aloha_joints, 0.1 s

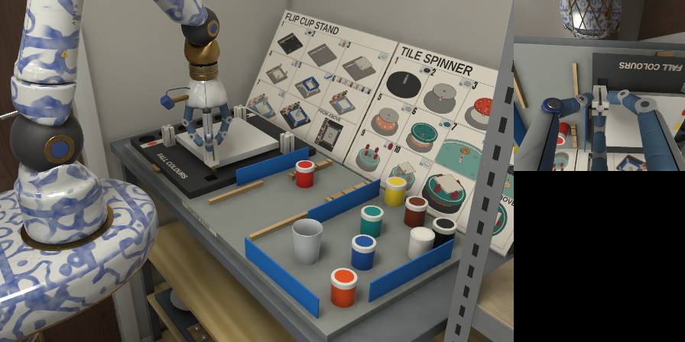R joints -6 12 9 125 -3 43 -46, 398 84 132, -1 0 -100, 46 89 0, 23, tips 0 -18 146, 18 11 146, -16 10 145. Torso joints 572. Base. Camera -85 -847 644, 47 73 -49, 83 -56 -3
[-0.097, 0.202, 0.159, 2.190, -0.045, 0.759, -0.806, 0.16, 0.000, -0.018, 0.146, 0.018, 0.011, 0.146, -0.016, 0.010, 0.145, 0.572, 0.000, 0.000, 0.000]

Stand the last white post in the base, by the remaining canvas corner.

[-0.113, 0.256, 0.164, 2.217, -0.054, 0.677, -0.780, 0.06, 0.000, 0.001, 0.136, -0.006, -0.005, 0.130, 0.007, -0.003, 0.131, 0.572, 0.000, 0.000, 0.000]
